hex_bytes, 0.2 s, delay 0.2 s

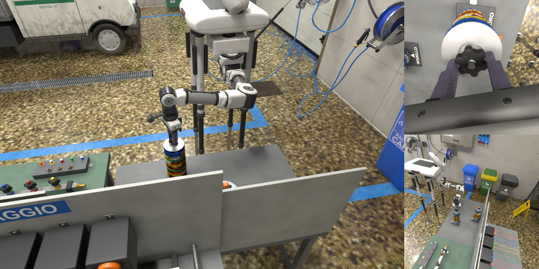R -147 752 861, 0 100 0, -49 0 87, 40. Base. Camera 1079, -1 65 76, 100 2 0

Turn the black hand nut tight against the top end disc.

8008008008008007CC76C800800800
